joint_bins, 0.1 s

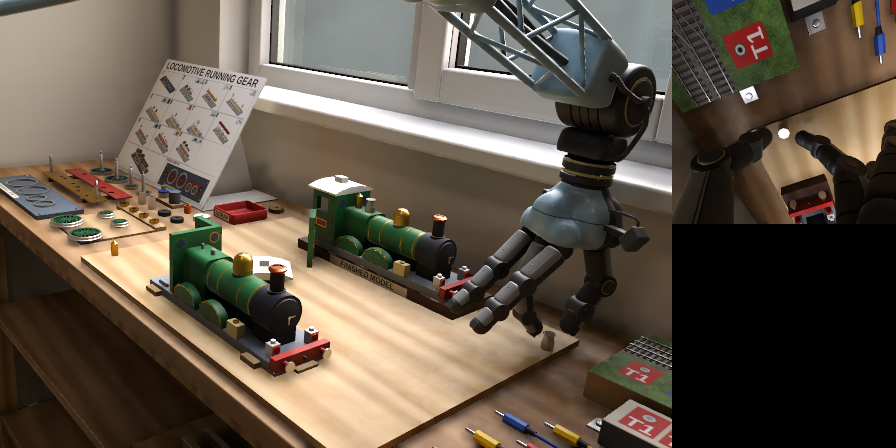R joints 38 71 49 63 -51 69 -161, 877 -229 53, -5 1 -100, -98 17 5, 30, tips 0 -28 176, 30 125 157, 0 25 178, -30 122 160. Torso joints 477. Camera 260 -745 397, 47 83 -30, 88 -47 7

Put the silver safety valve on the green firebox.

129 130 130 128 125 128 129 50 128 128 128 128 128 128 128 128 128 128 128 128 129
